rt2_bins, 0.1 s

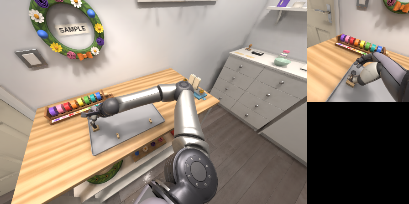R 533 -91 82, 20 58 -79, 95 -33 0, 31, tips 13 18 105, 20 61 106, 6 61 105, -9 34 55. Base. Head -50 45. Camera 102 -64 517, 45 -54 -71, -77 -64 0

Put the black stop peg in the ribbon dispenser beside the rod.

0 128 128 125 128 128 128 156 128 128 128 128 128 128 128 128 128 128 128 128 128 128 128 128 128
